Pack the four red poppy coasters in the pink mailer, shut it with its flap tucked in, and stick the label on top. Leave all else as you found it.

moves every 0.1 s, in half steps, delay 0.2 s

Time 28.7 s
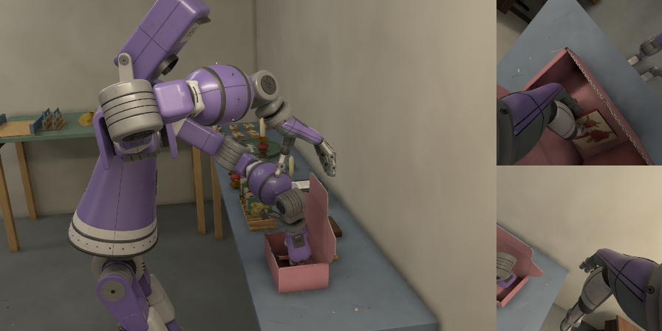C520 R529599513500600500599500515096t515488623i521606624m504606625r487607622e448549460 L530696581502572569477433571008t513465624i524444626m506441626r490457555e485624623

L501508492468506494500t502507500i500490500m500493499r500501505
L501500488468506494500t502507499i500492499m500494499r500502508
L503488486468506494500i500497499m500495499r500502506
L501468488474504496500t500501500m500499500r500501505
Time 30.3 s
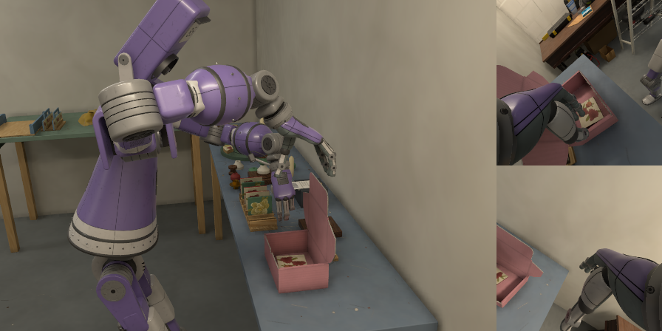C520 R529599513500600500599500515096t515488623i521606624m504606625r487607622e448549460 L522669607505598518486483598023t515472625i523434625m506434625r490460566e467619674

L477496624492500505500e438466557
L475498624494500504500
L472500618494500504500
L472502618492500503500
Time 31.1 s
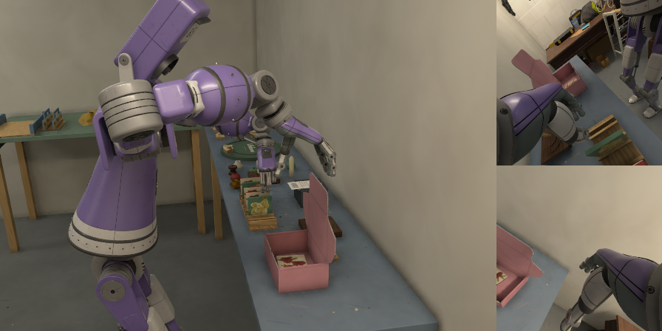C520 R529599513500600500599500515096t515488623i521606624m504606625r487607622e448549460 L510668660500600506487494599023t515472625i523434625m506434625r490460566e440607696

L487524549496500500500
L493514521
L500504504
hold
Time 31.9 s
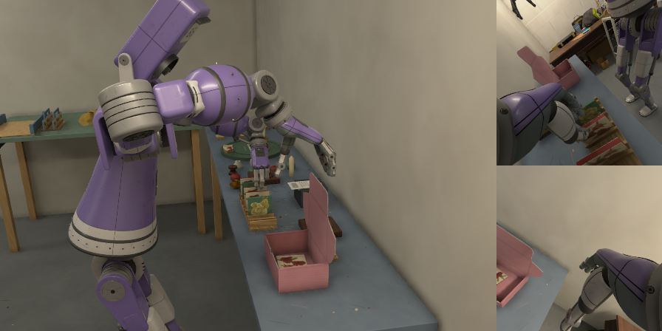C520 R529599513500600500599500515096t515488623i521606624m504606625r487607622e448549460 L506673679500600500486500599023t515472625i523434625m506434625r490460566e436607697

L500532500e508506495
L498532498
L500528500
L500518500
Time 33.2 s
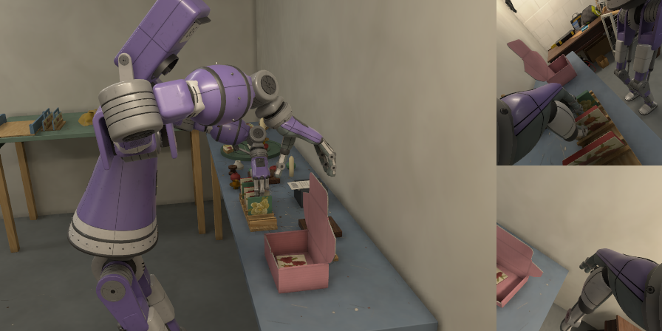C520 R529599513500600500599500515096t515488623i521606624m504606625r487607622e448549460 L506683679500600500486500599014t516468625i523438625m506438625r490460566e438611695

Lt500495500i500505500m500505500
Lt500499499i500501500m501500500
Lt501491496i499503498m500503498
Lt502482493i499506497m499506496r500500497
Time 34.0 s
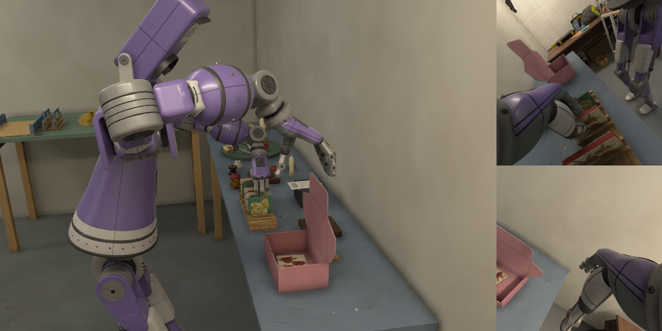C520 R529599513500600500599500515096t515488623i521606624m504606625r487607622e448549460 L506683679500600500486500599004t515461624i524442625m506442625r490460563e438611695

L500466500r500499497
L500462498
L503450492508500501500r500499497
L510436477520502501500
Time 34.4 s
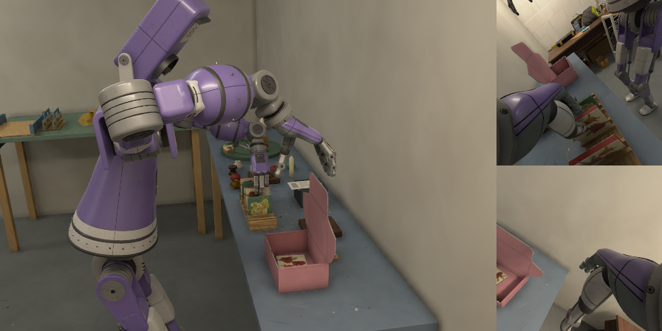C520 R529599513500600500599500515096t515488623i521606624m504606625r487607622e448549460 L506679678500600500486500599004t515461624i523443625m506443625r490460560e437609696

L517428461528502502500
L520432446530502502500r500499498
L522446442528502502500
L524460438524502500500
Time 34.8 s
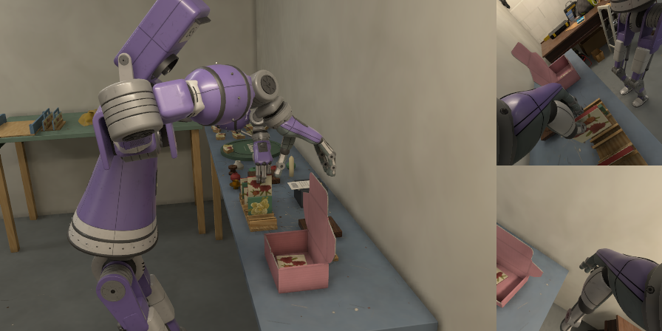C520 R529599513500600500599500515096t515488623i521606624m504606625r487607622e448549460 L508664673499599517487484598004t515461624i523443625m506443625r490459557e437604698

L525476430520500501500
L528486416520500501500
L531494398520498501500e577514458
L534504383520496499500
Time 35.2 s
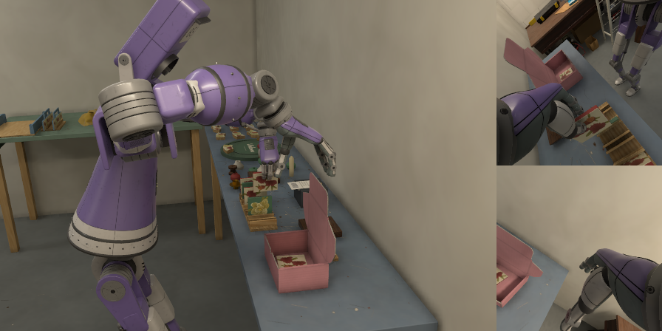C520 R529599513500600500599500515096t515488623i521606624m504606625r487607622e448549460 L514656659499594534488466593004t515461624i523443625m506443625r490458556e446604695

L533510375518496499500
L529514374516496499500
L527512376514496497500
L525514374514496497500
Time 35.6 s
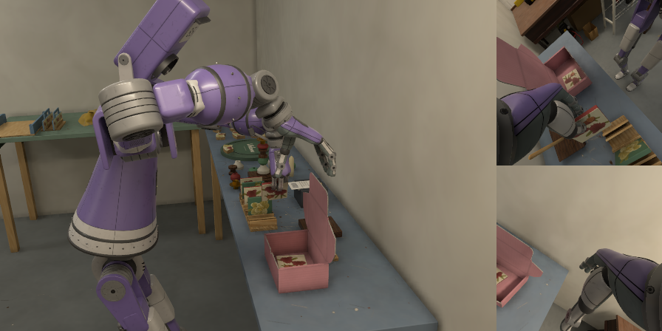C520 R529599513500600500599500515096t515488623i521606624m504606625r487607622e448549460 L521657634498588548486452587004t515461624i523443625m506443625r490458556e465608683

L521516374516494499500
L519520372520494497500
L516528381526496496500e555498372
L511538393530498496500
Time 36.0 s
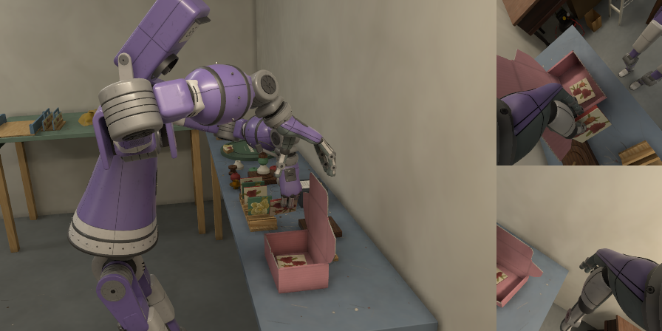C520 R529599513500600500599500515096t515488623i521606624m504606625r487607622e448549460 L526660610497582557482444581004t515461624i523443625m506443625r490458556e482612660

L508544417530500494500
L504546444528502494500
L502534470520502497500
L499516488510500499500
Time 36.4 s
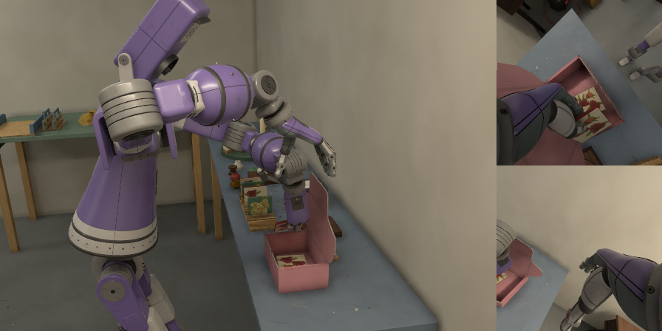C520 R529599513500600500599500515096t515488623i521606624m504606625r487607622e448549460 L529668586498566575478426564004t515461624i523443625m506443625r490458556e491612632

L500504500
hold
hold
L502518496
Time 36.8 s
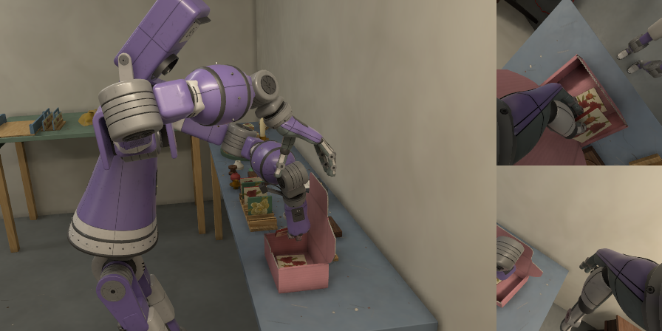C520 R529599513500600500599500515096t515488623i521606624m504606625r487607622e448549460 L529671584498560580477422558004t515461624i523443625m506443625r490458556e491613623

L504540494502500500500
L505554492504500500500t503481492r500499500
L507558491504500500500
L506554494
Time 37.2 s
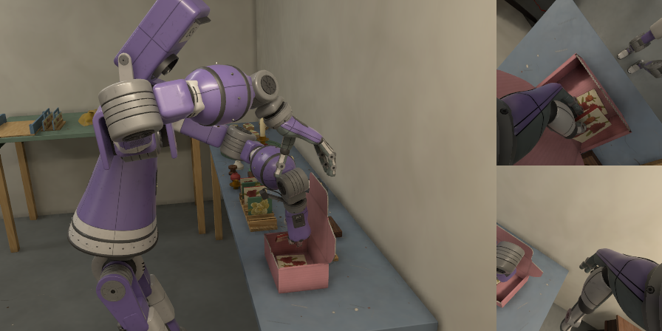C520 R529599513500600500599500515096t515488623i521606624m504606625r487607622e448549460 L529677583498560580477421558004t515461624i523443625m506443625r490458556e490615621

L504544494502500500500
L502532494
L502524496
L500512498
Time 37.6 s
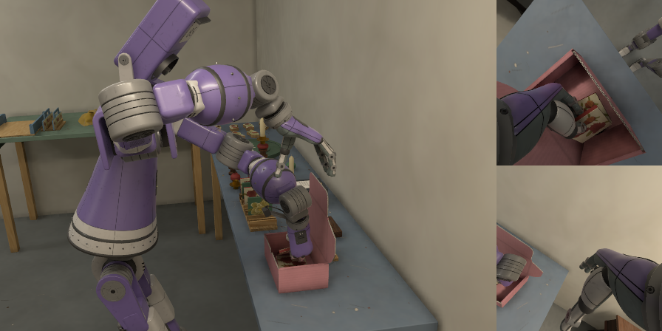C520 R529599513500600500599500515096t515488623i521606624m504606625r487607622e448549460 L530688582498558582477420556004t515461624i523442625m506443625r490457556e487619613

L500504498
Lt502482493m499511495
hold
L500502500498500500500t502486495i499508497m499508496
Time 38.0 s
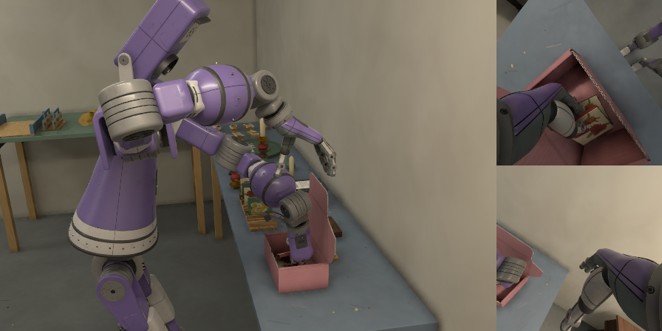C520 R529599513500600500599500515096t515488623i521606624m504606625r487607622e448549460 L530690581498558582477420556004t515461624i523442625m506442625r490457556e486620611

L500508498490502499500t501495499i500503499m500503499
L498512498480504497500t500501500i500499500m500499500
L498514498474504496500i500498500
L498514496472504496500t501502500i500497500m500499499
L498512494470506496500t501502500i500497500m500499499e494510557
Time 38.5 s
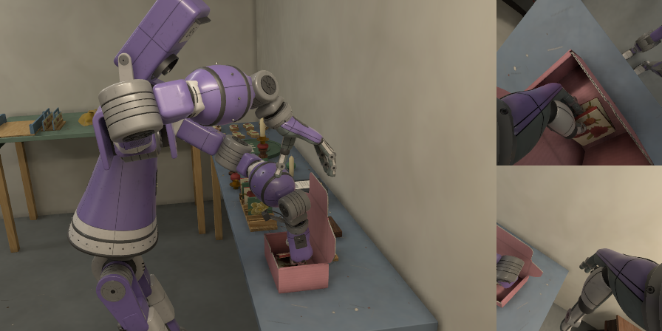C520 R529599513500600500599500515096t515488623i521606624m504606625r487607622e448549460 L530692580500564577478425562006t514462624i524442625m506440626r490457556e486621615

L499510492466506494500t501506500i500494500m500496499r500501502
L501506490464506495500t501508500i500496500m500495499r500501505
L501504490466506494500t501508500i500497500m500496499r500501505
L501490488468506494500t500504500r500501505
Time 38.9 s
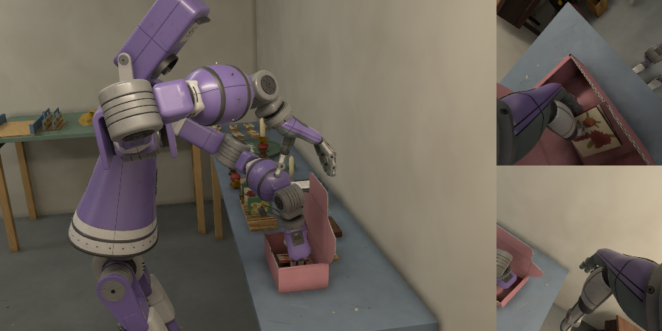C520 R529599513500600500599500515096t515488623i521606624m504606625r487607622e448549460 L530695579505578563478440577012t514465624i524439625m506437626r490457556e485624628

L501474486470506496500t500501500m500500501r500501505
L495450492476504498500t500499500m500502500r500501504
L490428503484502499500m500502500r500501503
L486418523490502501500
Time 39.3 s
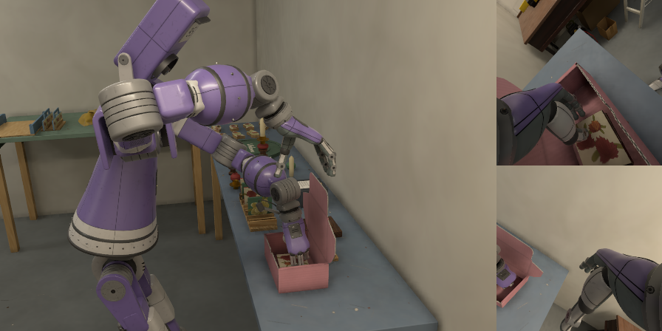C520 R529599513500600500599500515096t515488623i521606624m504606625r487607622e448549460 L531693575511592538480465592024t515473624i524435625m506433625r490459563e482627638

L481420545490502505500
L481434577491502509500e482470585
L479452606489504511500e467470599
L478472620491504511500
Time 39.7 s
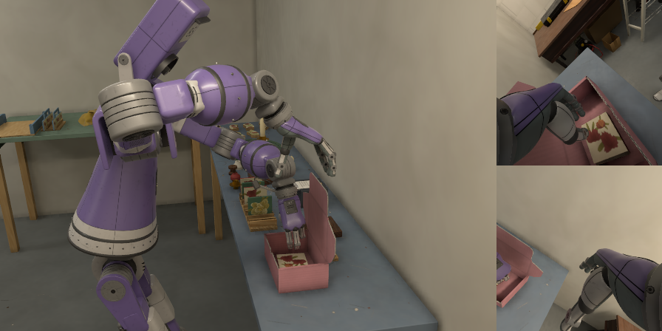C520 R529599513500600500599500515096t515488623i521606624m504606625r487607622e448549460 L528679577512595529482474595022t515472624i524435625m506435625r490460566e480623651

L479480628491502509500
L479488626493502509500
L479492626493502509500
L479492624492502507500
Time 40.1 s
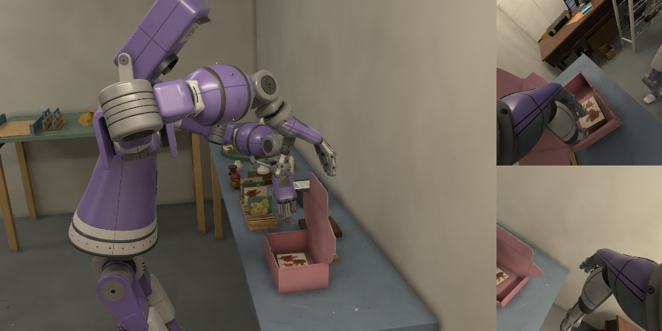C520 R529599513500600500599500515096t515488623i521606624m504606625r487607622e448549460 L523669604506598520486481597022t515472624i524435625m506435625r490460566e470617672

L477494628494500506500
L477496626494500504500
L475498624494500504500
L475498626494498504500e444468536
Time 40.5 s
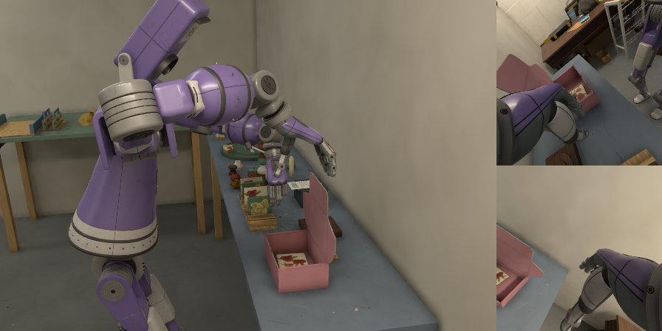C520 R529599513500600500599500515096t515488623i521606624m504606625r487607622e448549460 L518667631502599514488486598022t515472624i524435625m506435625r490460566e455612687

L473500626494498502500e450468530
L473504624494500500500e456476523
L471510622494500500500
L470518620492498501500
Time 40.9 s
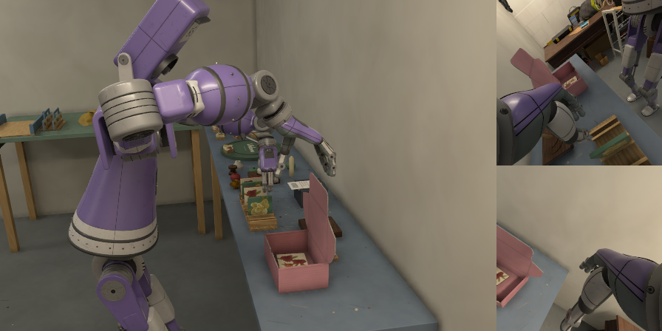C520 R529599513500600500599500515096t515488623i521606624m504606625r487607622e448549460 L512666659500600509487491599022t515472624i524435625m506435625r490460566e442606695

L474524608492498499500
L480530580494498500500
L488526551496498500500
L496516522
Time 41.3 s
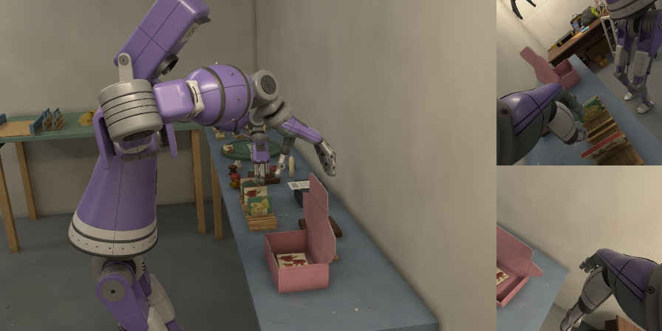C520 R529599513500600500599500515096t515488623i521606624m504606625r487607622e448549460 L506670684500600502486498599022t515472624i524435625m506435625r490460566e436604698

L498506504
hold
hold
L500512500
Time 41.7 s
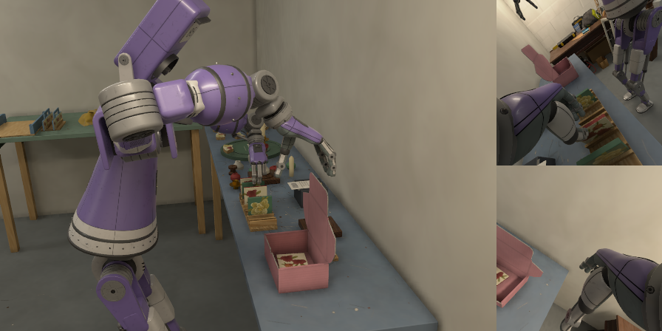C520 R529599513500600500599500515096t515488623i521606624m504606625r487607622e448549460 L504673691500600500485500599022t515472624i524435625m506435625r490460566e437606697

L500524502
L500530500
L500530500
L500530500
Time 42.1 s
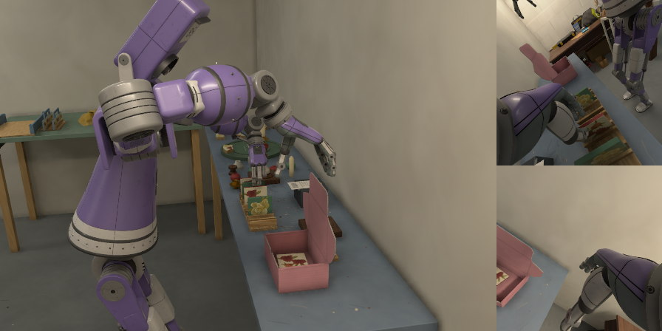C520 R529599513500600500599500515096t515488623i521606624m504606625r487607622e448549460 L504676691500600500485500599022t515472624i524435625m506435625r490460566e438607697

L500530500
L500518500
hold
hold
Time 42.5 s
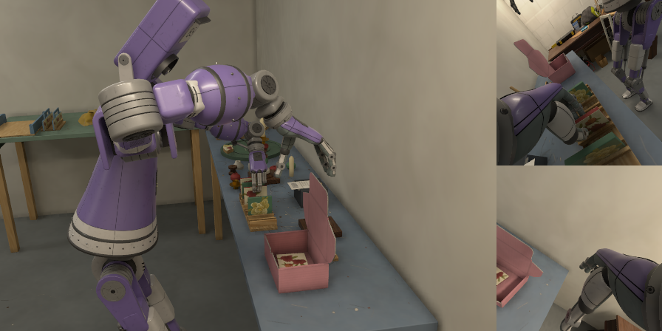C520 R529599513500600500599500515096t515488623i521606624m504606625r487607622e448549460 L504683691500600500485500599022t515472624i524435625m506435625r490460566e439610695

hold
Lt500496500i500504500m500504500
hold
Lt500496500i500504500m500504500
Lt500496500i500504500m500504500
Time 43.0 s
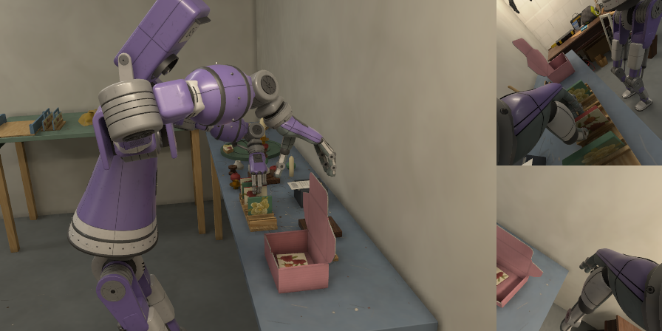C520 R529599513500600500599500515096t515488623i521606624m504606625r487607622e448549460 L504683691500600500485500599020t515471624i524436625m506436625r490460566e439611695

Li500504500m500504500
Lt500496500i500504500m500505500
Lt500496500i500505500m500505500
Lt500498500i500505500m500505500
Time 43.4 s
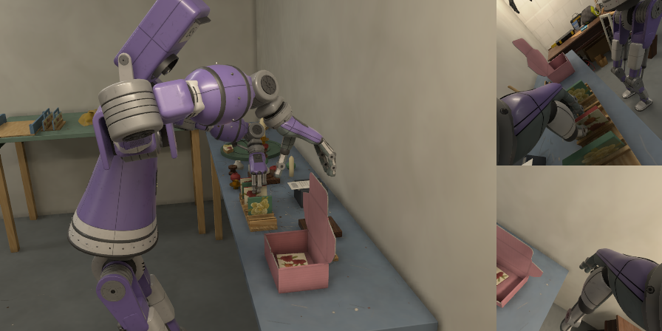C520 R529599513500600500599500515096t515488623i521606624m504606625r487607622e448549460 L504683691500600500485500599011t515466624i524441625m506440625r490460566e439611695

Lt500497499i499501499m500501499
Lt501488496i498504498m499504497r500500498
Lt502479492i498507497m499507496r500500497
Lt502479491i498509496m499509495
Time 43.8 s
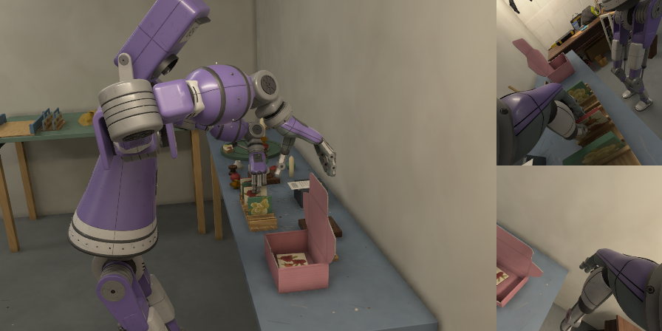C520 R529599513500600500599500515096t515488623i521606624m504606625r487607622e448549460 L504683691500600500485500599006t515466625i524445626m507444626r490460566e439610695

L500492500t502480492i498510496m499510495r500500497
L500478500r500500497
L500468500
L500464498r500499497
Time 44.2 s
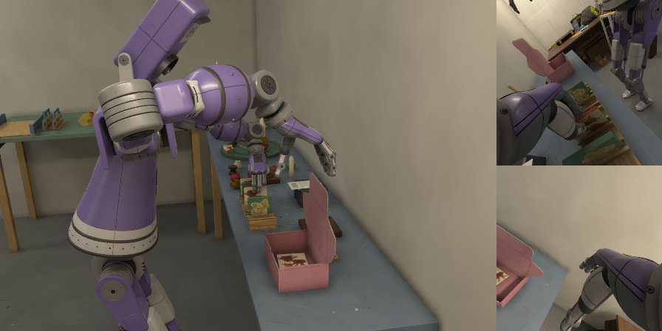C520 R529599513500600500599500515096t515488623i521606624m504606625r487607622e448549460 L504683691500600500485500599004t515463624i523444625m506444625r490460562e439610695

L505454488508500499500e487470513
L512444471518502501500e487462515
L518434447526502502500r500499498
L526432420534502502500
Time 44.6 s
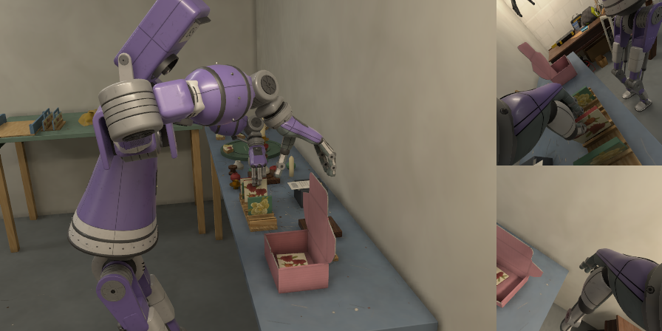C520 R529599513500600500599500515096t515488623i521606624m504606625r487607622e448549460 L504675690500600503486497599004t515463624i523444625m505444625r490459559e437606697

L531440402534502502500
L534458389530502502500r500499499
L538476381526500500500
L537490377522498498500
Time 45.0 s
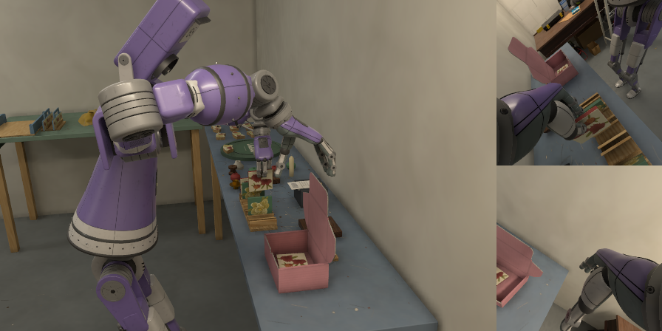C520 R529599513500600500599500515096t515488623i521606624m504606625r487607622e448549460 L509661675499596526487474596004t515463624i523444625m505444625r490458557e439601698

L533500375518496499500
L531506377516496499500e588520442
L529508378514496499500e587516432
L525510376514496499500
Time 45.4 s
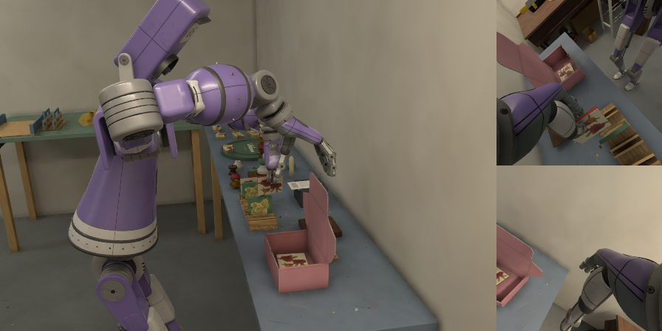C520 R529599513500600500599500515096t515488623i521606624m504606625r487607622e448549460 L517657649499590543486457589004t515463624i523444625m505444625r490457556e456606690

L524510380514496497500
L521510374514496497500
L519512374516496497500
L517516376520496497500
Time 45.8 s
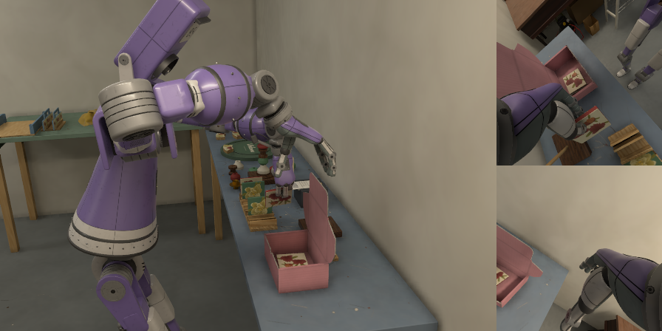C520 R529599513500600500599500515096t515488623i521606624m504606625r487607622e448549460 L523659623498585553483447583004t515463624i523444625m505444625r490457556e475610672

L516528381524496496500t501481493
L515540393530498496500
L510546413532500496500
L504542444526500496500
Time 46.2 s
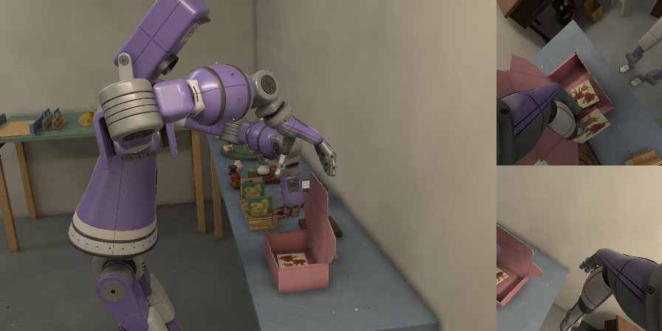C520 R529599513500600500599500515096t515488623i521606624m504606625r487607622e448549460 L527663596498575566479435573004t515463624i523444625m505444625r490457556e488612646

L500530472516500497500
L499514492
hold
hold
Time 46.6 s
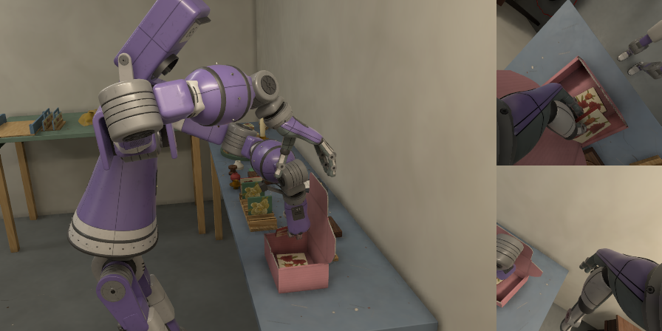C520 R529599513500600500599500515096t515488623i521606624m504606625r487607622e448549460 L529671583498561579477423559004t515463624i523444625m505444625r490457556e491613623

L500500500
L502512496502500500500
L505534488504500502500
L509552481504500502500
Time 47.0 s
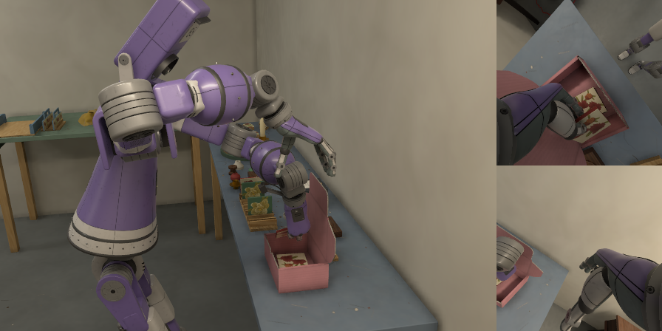C520 R529599513500600500599500515096t515488623i521606624m504606625r487607622e448549460 L529672583499561579477423559004t515463624i523444625m505444625r490457556e491613623

L509556479504500500500
L507550483
L503536488
L502522494500500500500
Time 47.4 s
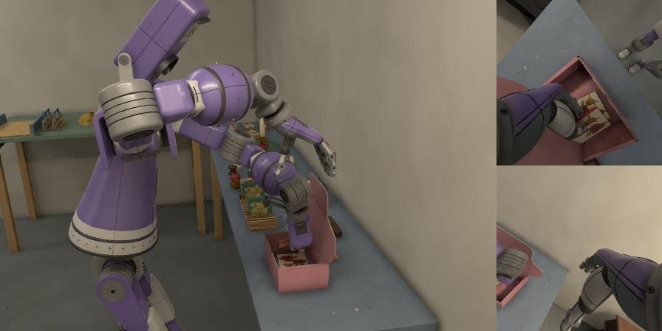C520 R529599513500600500599500515096t515488623i521606624m504606625r487607622e448549460 L530681580498558581477421556004t515463624i523444625m505444625r490457556e489616614

hold
hold
hold
L498506502492502499500t500490497i499505498m500505498
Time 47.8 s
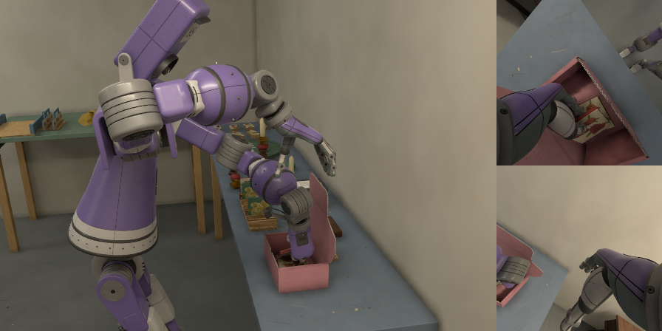C520 R529599513500600500599500515096t515488623i521606624m504606625r487607622e448549460 L531687578498558581477420556004t515463624i523444625m505444625r490457556e487618609

L498514504486502497500t499500500i500501500m500501500e505506540
L496518506482502497500t500501500i500499500m500499500e503508546
L498516506480504497500t501502500i500498500m500499499
L498516504478504498500t501502500i500497500m500499499
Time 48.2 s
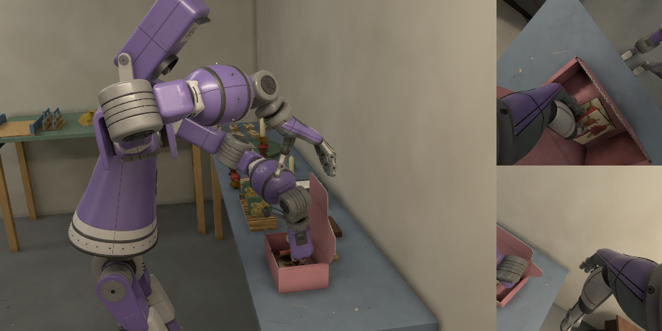C520 R529599513500600500599500515096t515488623i521606624m504606625r487607622e448549460 L530688578499562578477424561005t513463624i523444625m505443626r490457556e487619613

L498516500474504496500t501502500i500497500m500498499
L500512494470506494500t501506500i500493500m500494499r500501504
L501508492466506494500t501507500m501493500r500502506
L501504490464506497500i501495500m501494500r500503507
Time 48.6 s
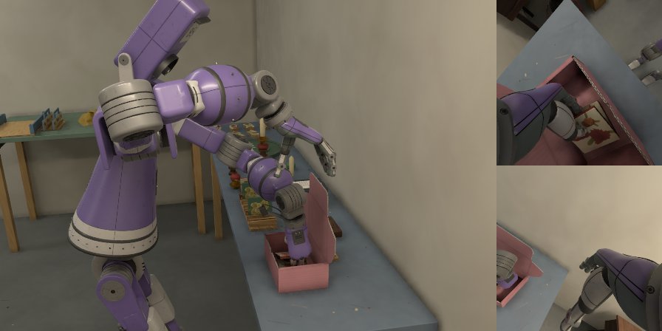C520 R529599513500600500599500515096t515488623i521606624m504606625r487607622e448549460 L530692578503575566478436574011t514467624i523441625m505440625r490457556e486622624

L503494488466506496500t500501500m501499500r500501505
L501476488470506494500r500500504
L495456492474504496500r500500502
L488436503482498497500
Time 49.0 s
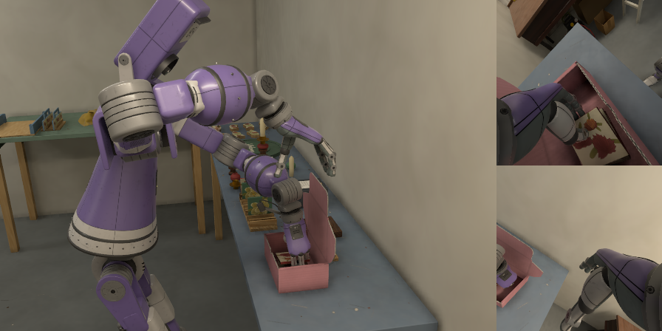C520 R529599513500600500599500515096t515488623i521606624m504606625r487607622e448549460 L531694576508588547479455587024t515473624i523435625m506433625r490460563e483626635

L485424517490490497500
L485428537494472496500e494478557
L484440555496454498500
L485454575498442498500
